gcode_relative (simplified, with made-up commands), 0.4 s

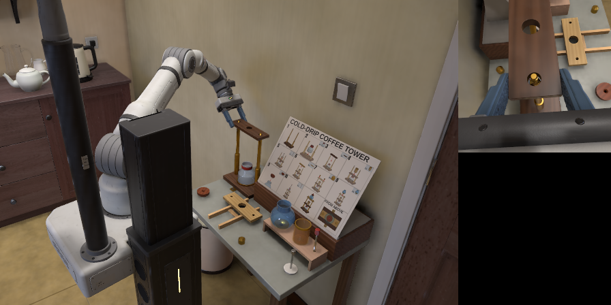R 229 -604 275, -73 7 -68, 10 100 0, 58. Base. Camera -801 364 929, 65 -58 -49, -66 -76 3

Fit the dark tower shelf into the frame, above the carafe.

G91 G1 X0.1 Y-0.2 Z-8.6 A0.0 B0.0 C0.0 S52.1
